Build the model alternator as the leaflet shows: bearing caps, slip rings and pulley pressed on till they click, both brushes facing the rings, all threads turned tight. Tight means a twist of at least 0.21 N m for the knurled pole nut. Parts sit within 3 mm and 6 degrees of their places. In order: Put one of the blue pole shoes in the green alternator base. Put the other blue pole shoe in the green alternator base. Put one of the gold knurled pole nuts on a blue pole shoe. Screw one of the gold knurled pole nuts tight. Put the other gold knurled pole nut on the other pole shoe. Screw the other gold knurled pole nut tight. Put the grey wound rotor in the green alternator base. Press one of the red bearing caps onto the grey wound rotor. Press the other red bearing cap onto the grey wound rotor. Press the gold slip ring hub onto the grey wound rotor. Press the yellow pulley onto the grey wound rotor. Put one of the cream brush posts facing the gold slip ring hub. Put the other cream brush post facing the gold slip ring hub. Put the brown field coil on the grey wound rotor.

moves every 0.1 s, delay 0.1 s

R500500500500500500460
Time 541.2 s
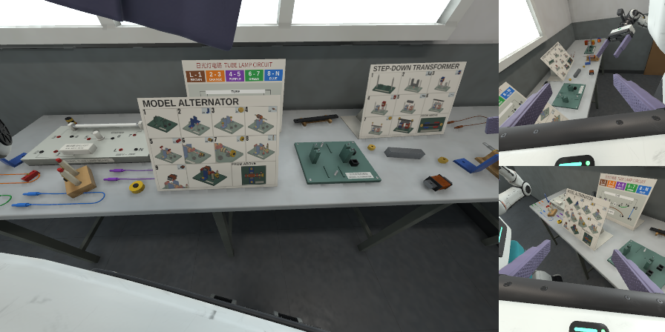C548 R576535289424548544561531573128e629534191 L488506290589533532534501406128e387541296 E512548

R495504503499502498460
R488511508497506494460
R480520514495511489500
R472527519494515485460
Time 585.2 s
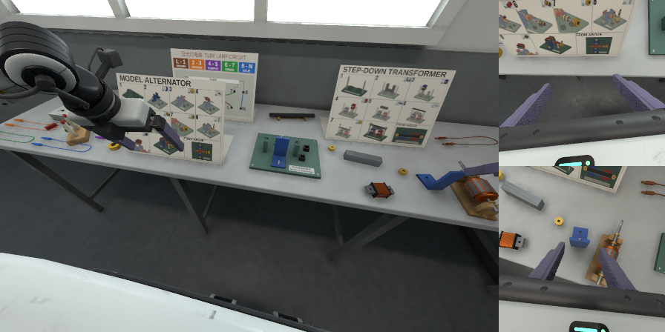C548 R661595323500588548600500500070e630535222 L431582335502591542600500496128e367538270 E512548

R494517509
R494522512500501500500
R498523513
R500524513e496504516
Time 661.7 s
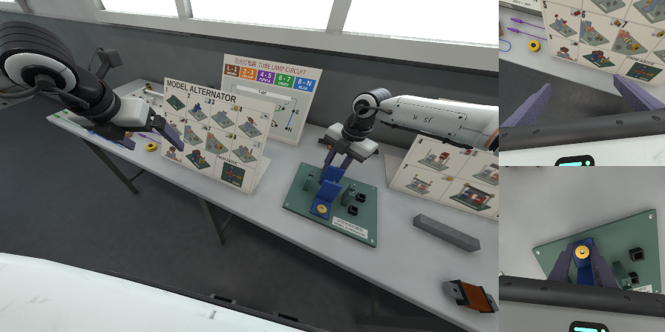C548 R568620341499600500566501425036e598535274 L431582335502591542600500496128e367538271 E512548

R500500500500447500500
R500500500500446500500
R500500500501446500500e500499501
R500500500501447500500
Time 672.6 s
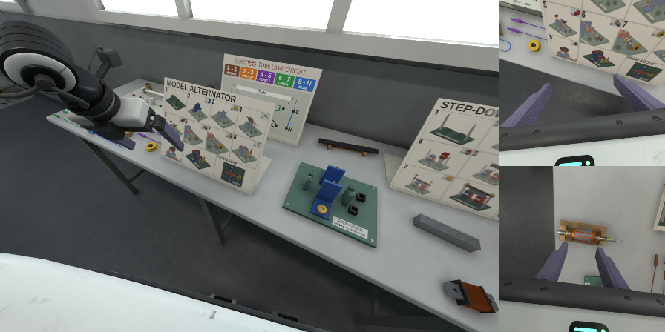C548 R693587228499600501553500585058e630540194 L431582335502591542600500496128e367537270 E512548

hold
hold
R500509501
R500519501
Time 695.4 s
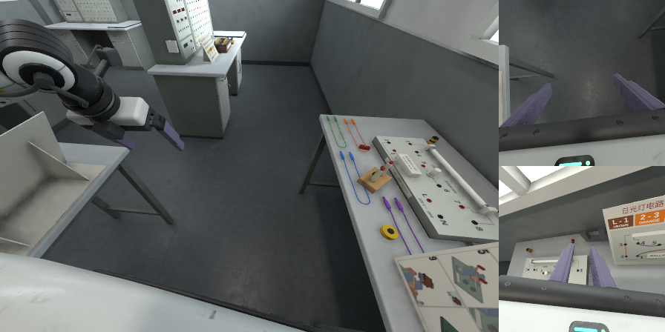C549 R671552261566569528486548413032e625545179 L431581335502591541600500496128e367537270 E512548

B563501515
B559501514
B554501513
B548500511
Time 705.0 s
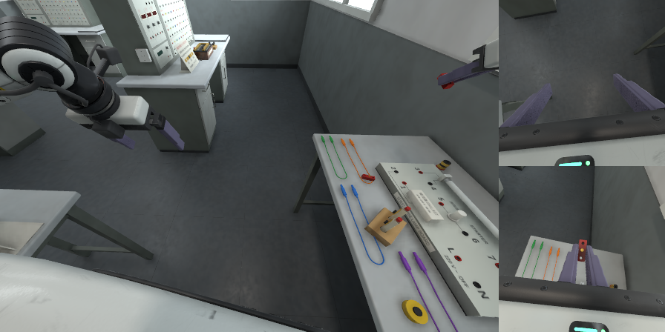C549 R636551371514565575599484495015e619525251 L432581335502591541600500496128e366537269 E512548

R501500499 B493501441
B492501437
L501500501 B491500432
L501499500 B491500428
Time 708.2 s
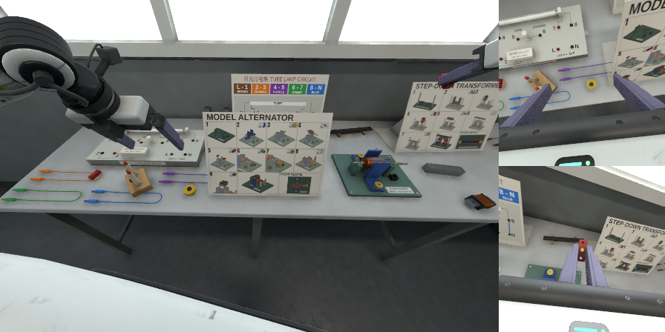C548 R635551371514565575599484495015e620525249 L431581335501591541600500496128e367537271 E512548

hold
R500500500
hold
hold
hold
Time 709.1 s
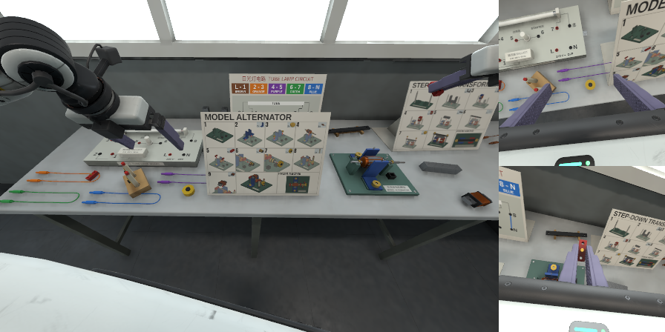C548 R631558370513569571599486496015e620526249 L431581335502591541600500496128e367537271 E512548

R469550489490499506500
R467551489490500506500
R465551488491500506500
R463550487491499505500
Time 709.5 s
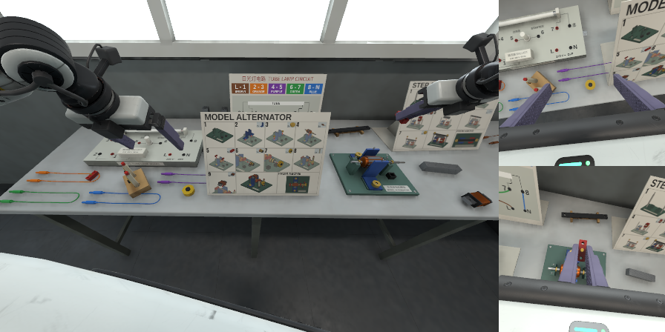C548 R617580365506579561600494497015e620531250 L431581335502591541600500496128e367537271 E512548

R462548487490499505500e495508508
R465547487490499506500
R477545492493500505500
R491543496496500502500
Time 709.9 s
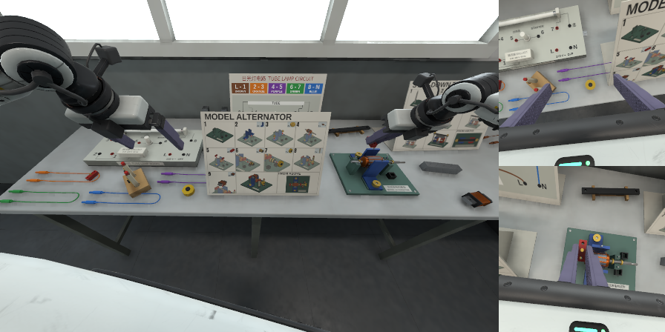C549 R602601360499587550600502499015e619536253 L431580335502591541600500496128e367537271 E512548

R499534499
R500522500
R500510500
R500503500
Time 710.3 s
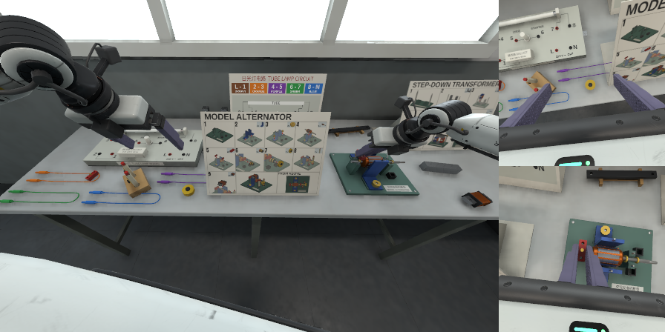C548 R601614359498588548600503499015e617541255 L431580335502591542600500496128e367537271 E512548

R501500500500500501500
hold
hold
hold
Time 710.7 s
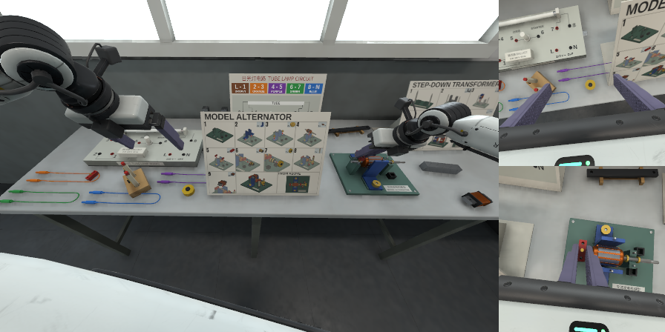C548 R601614359498588548600503499015e617542255 L431580335502591542600500496128e367537271 E512548

hold
R500501500
R500503500500500499500
R500505500500501499500
R499505500
R499504500
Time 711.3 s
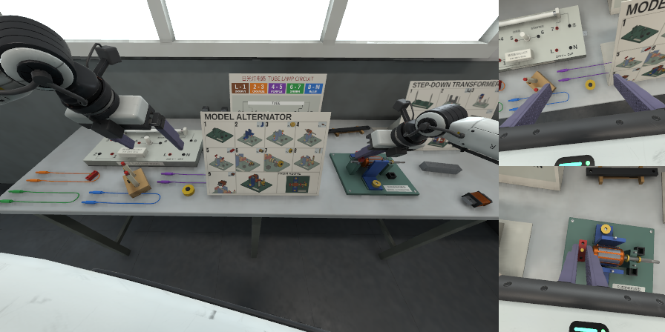C548 R601615359499588548600502498015e617542255 L431580335502591542600500496128e367537271 E512548

R500504500
R500504500
R500505500
R500505500
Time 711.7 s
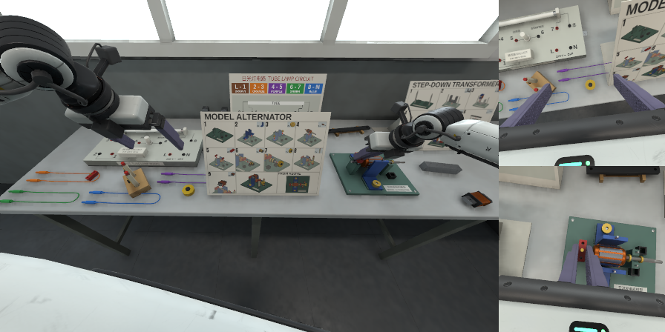C548 R601617359499588548600503498015e617543255 L431580335502591542600500496128e367537271 E512548

R500506500
R500509500
R500509501
R500506501
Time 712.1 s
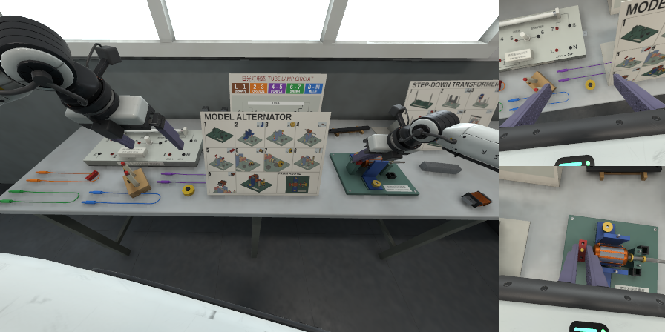C548 R601619359499588548600502498015e616544256 L431580335502591542600500496128e367537271 E512548

R500508501
R500510501
R500513501
R501502501
R500502501
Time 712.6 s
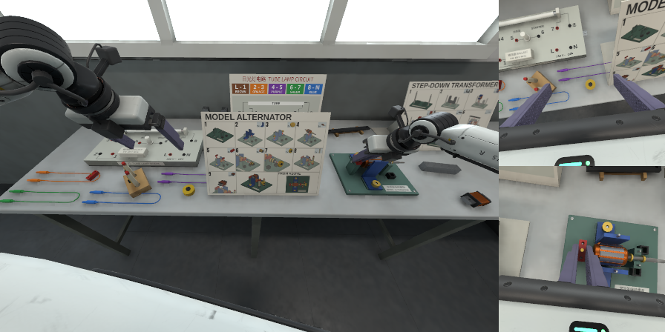C548 R601620360499588548600502498015e617544256 L432580335502591542600500496128e367537272 E512548

hold
hold
hold
hold
R500501500500500500500
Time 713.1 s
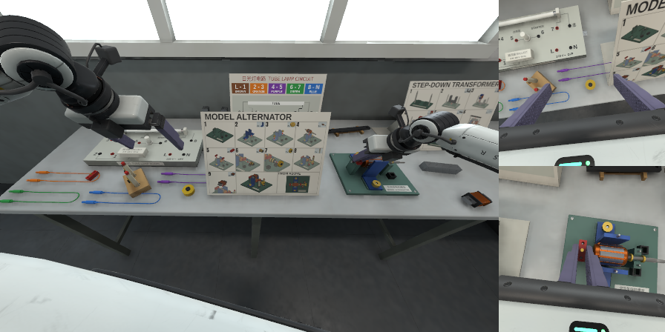C548 R601619359499588548600502498015e617544256 L431580335502591542600500496128e367537271 E512548

hold
hold
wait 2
R500500500500500500500
hold
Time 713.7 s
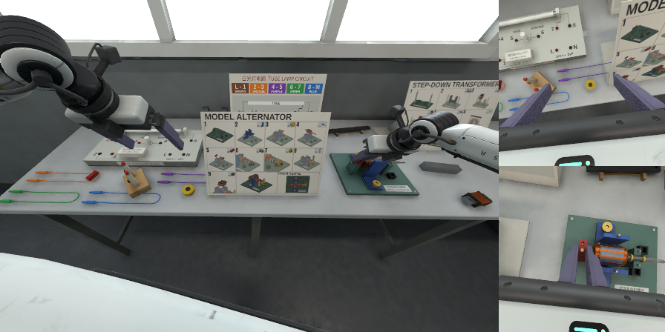C548 R601619359500588548600501498015e617544255 L431580335502591542600500496128e367537271 E512548

hold
hold
R500500500500500500510
R500500500500500500507
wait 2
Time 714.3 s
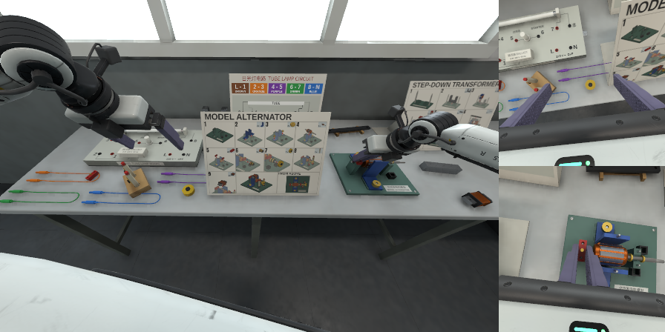C548 R601619359500588548600501498015e617544255 L431580335502591542600500496128e367537271 E512548

hold
hold
R500497499500500501500
R500488494
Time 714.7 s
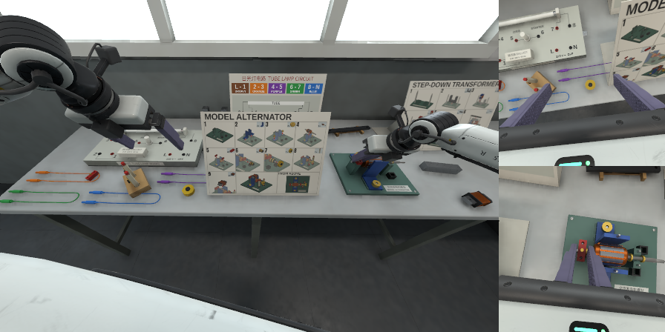C548 R601619359500588548600501498022e617544255 L431580335502591542600500496128e367537271 E512548

R500479489500500501500
R500476487
R500479488
R500488493
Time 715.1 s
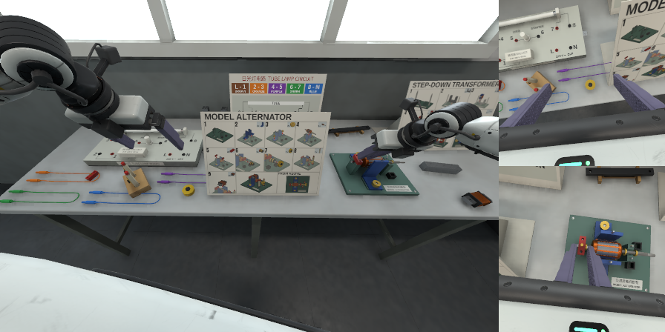C548 R601611355499588548600502498022e620541251 L431580335502591542600500496128e367537271 E512548

hold
hold
R500498500 L488506502500495500460
R500495500 L474513505500489500460
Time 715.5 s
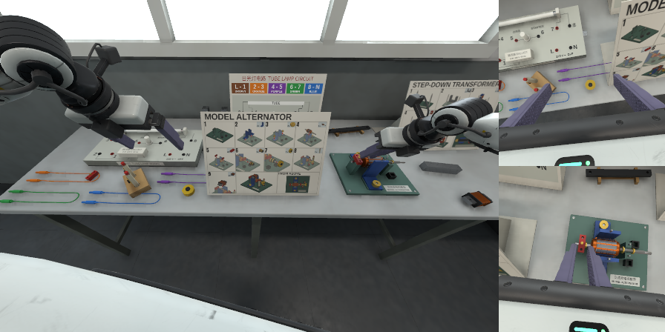C549 R601609353499588548600502498022e621540249 L431581335501591542600500497128e367537271 E512548

R500493500 L460520508500483500460
R500492500 L450525510500478500500
R500491500 L444526511501476500460
R500489500 L441523511501475500460
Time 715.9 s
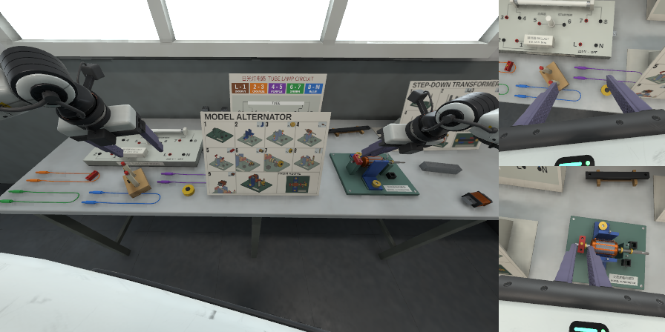C548 R601605353499588548600502498022e621539249 L412590339490591540597500525090e364538264 E512548

R500488500 L439519510500476501500
R500487500 L438514510500477501500
R500488500 L437509511500477501500
R500489500 L437505511501478501500
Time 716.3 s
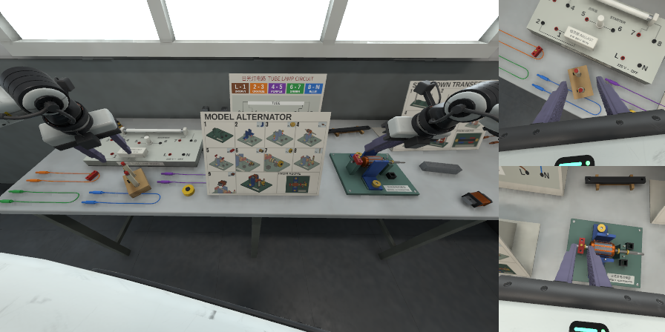C548 R601600353499588548600502498022e621537249 L385598343476591534582500558060e361539257 E512548

R500490501 L438503511501479501500
R500492500 L438502511501479500500
R500493500 L438502512500479500500
R500494500 L440506511500480501500
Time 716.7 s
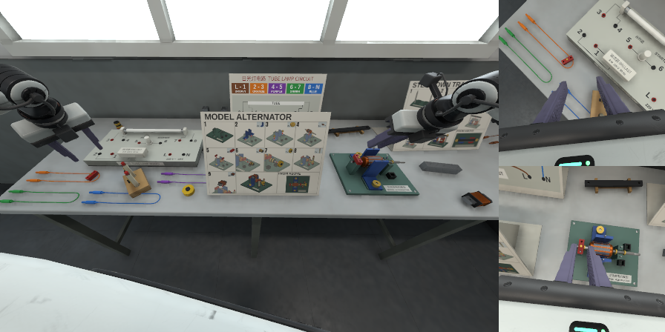C548 R601596353499588548600502498022e621536249 L361599347468591526562500578060e362539258 E512548

L449522509501481501500
L460538507501483501500
L477551505500488501500e507507518
L491555503500493501500
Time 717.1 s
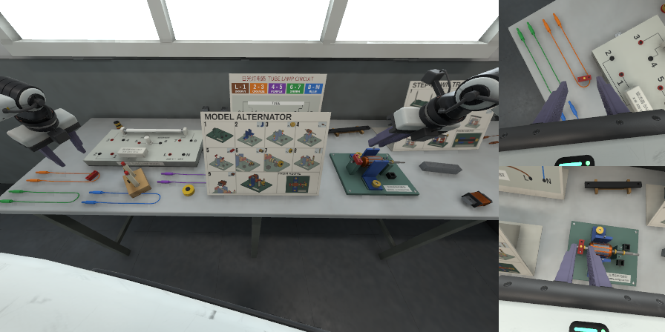C548 R601595353499588548600502498022e621535249 L337611351461591514535500594060e364542265 E512548

L499546502501495501500
L501535500
L501519500501499500500
hold
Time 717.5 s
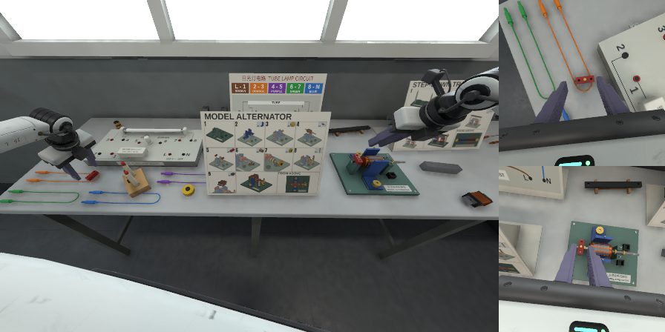C548 R601595353499588548600502498022e621535249 L336629351459591512529500596060e367545271 E512548

hold
hold
L498509505500501500500
L495518509500502500500
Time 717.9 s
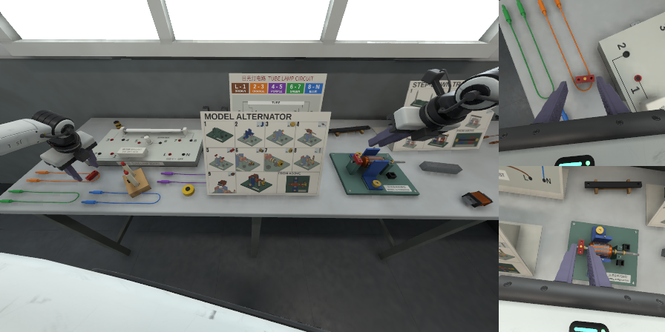C548 R601595353499588548600502498022e621535249 L336630351459591512528500596060e367546271 E512548

L494520508
L494515504
L496508501
hold
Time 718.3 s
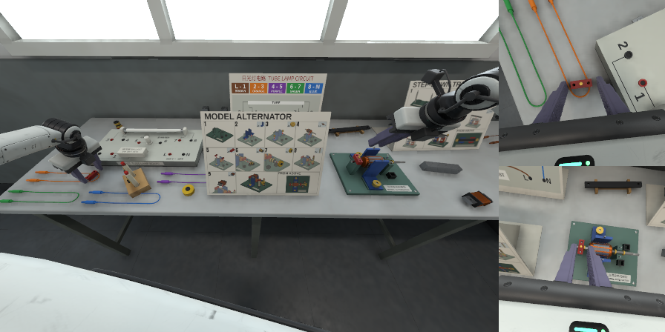C549 R601595353499588548600502498022e621535249 L333638354460591513530500595060e370549276 E512548

L500500500
hold
L500500500500500500464
hold
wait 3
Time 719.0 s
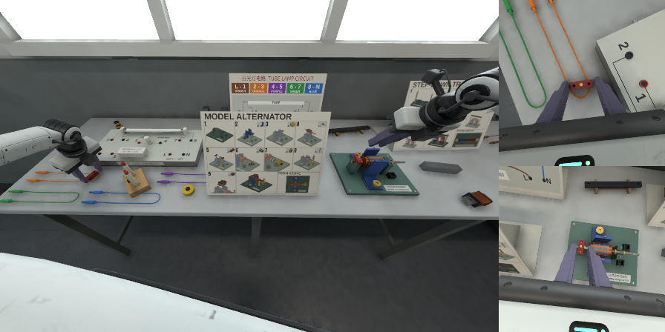C548 R601595353499588548600502498022e621535249 L333638354460591513530500595044e371550276 E512548

hold
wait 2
L500487500
L500472500500501500500
L500456501499504501500
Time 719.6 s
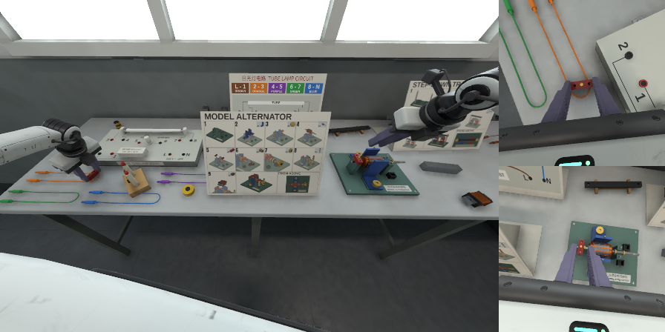C549 R601595353499588548600502498022e621535249 L333636354460591513530500595043e370549275 E512548

L501445501499508502500
L504440502498512502500
L511442503498514503500
L528453508498518504500
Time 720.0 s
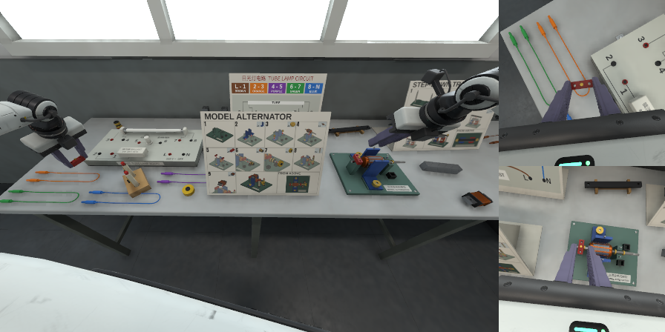C548 R601595353499588548600502498022e621535249 L334613355459590517541502591043e366543269 E512548

L545467512499520505500
L556482514499520505500
L560493515499520505500
L562498516499520505500
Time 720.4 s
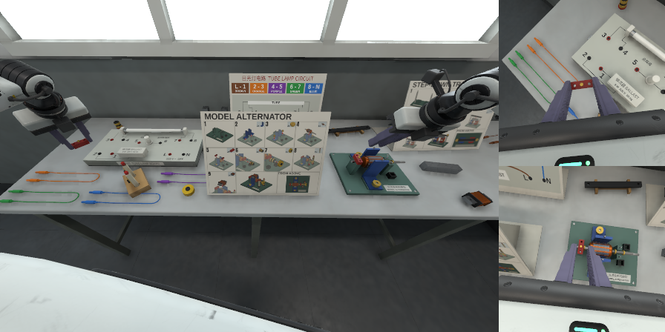C548 R601595353499588548600502498022e621535249 L351598359459587527564507576043e365540267 E512548

L562498515499519504500
L562495515500519504500e509499518
L562493515501519504500e511497519
L561489515501519504500
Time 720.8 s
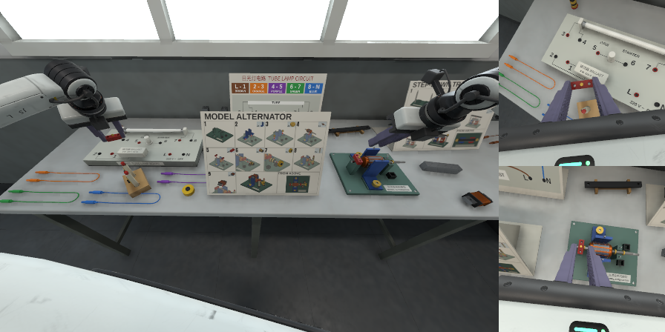C548 R601595353499588548600502498022e621535249 L378596366462585538583513554043e369541274 E512548

L561487514501519504500
L561483514502519504500
L560480514502519503500
L560480514502519503500
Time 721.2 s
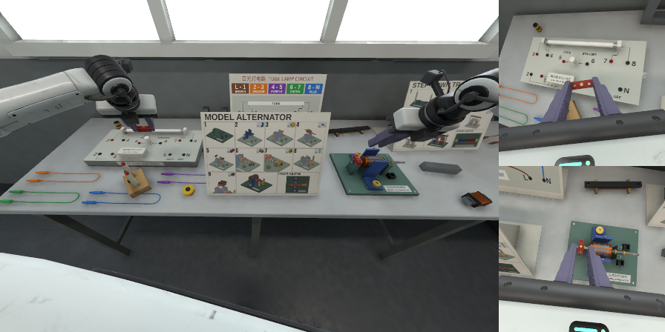C549 R601595353499588548600502498022e621535249 L405591372469581550594518529043e375541284 E512548

L560480514502519504500
L560478515503519504500e523492523
L560478514503519503500e524490520
L560477514504520503500e523491518
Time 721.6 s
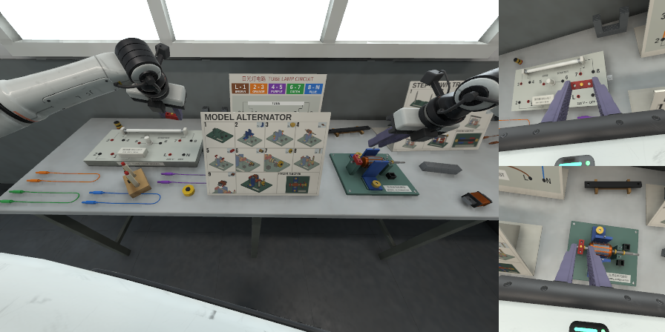C549 R601595353499588548600502498022e621535249 L431582378480578559597524502043e385539294 E512548

L560476513504521503500
L560474513504521502500
L560474513505522501500
L560474513506522501500
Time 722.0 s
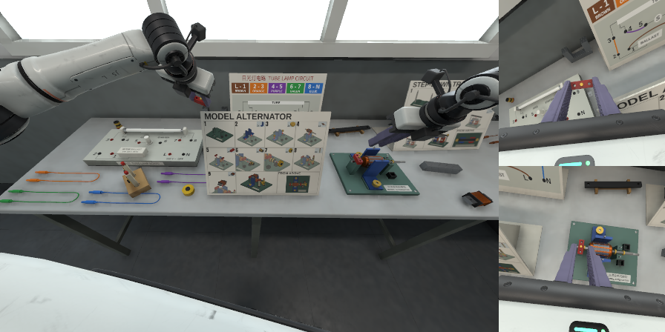C548 R601595353499588548600502498022e621535249 L458571384496574567592529474043e396535302 E512548

L559474512505522502500
L558474511505521502500
L556475511505520501500
L546480509505517501500
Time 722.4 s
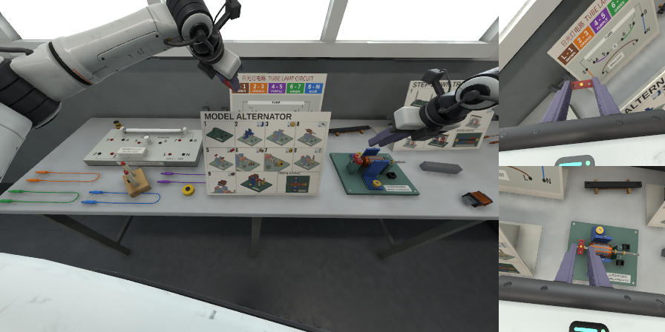C548 R601595353499588548600502498022e621535249 L484559389517569570578534448043e408531308 E512548

L533485506504513501500
L517491503502507500500
hold
hold
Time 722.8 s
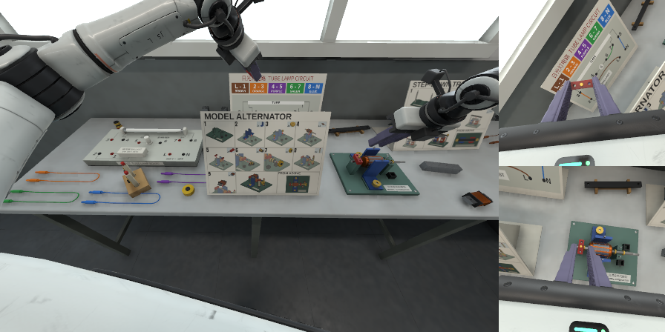C548 R601595353499588548600502498022e621535249 L499553392529566569566538435043e417529310 E512548

hold
hold
R500500500
B501500497
B502500490
